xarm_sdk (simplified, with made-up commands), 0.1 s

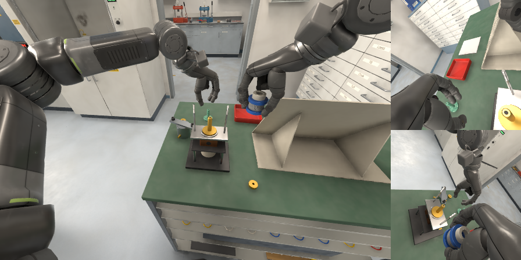R 443 -16 274, 0 0 -100, 60 80 0, 34, tips 15 21 124, 25 69 126, 6 71 125, -10 43 56, -22 42 51. L 561 133 204, 1 -1 -100, -81 59 -1, 28, tips 15 -25 124, 24 -68 125, 7 -69 125, -10 -41 66, -22 -39 59. Base. Head 18 37. Camera 118 26 463, 71 24 -66, 30 -95 -3
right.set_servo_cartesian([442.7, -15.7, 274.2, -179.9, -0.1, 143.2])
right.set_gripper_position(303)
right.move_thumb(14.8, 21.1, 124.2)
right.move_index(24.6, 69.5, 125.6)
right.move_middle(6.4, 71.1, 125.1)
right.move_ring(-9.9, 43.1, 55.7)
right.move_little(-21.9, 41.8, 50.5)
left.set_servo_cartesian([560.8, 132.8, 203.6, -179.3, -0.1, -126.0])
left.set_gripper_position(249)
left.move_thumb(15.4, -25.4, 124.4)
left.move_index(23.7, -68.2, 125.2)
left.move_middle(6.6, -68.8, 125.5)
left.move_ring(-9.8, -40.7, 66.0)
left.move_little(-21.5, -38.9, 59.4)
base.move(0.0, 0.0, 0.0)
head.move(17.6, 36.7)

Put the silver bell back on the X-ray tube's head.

right.set_servo_cartesian([436.5, 2.7, 277.1, -179.9, -0.1, 143.4])
right.set_gripper_position(172)
right.move_thumb(15.6, 32.2, 122.1)
right.move_index(23.7, 63.7, 124.5)
right.move_middle(6.1, 66.8, 123.8)
right.move_ring(-10.0, 43.4, 55.6)
right.move_little(-21.4, 41.4, 50.7)
left.set_servo_cartesian([578.9, 187.7, 154.8, -179.7, 0.2, -126.9])
left.move_thumb(15.3, -25.5, 124.4)
left.move_index(23.7, -68.0, 125.0)
left.move_middle(6.6, -68.9, 125.4)
left.move_ring(-9.8, -40.8, 65.9)
left.move_little(-20.6, -39.0, 58.8)
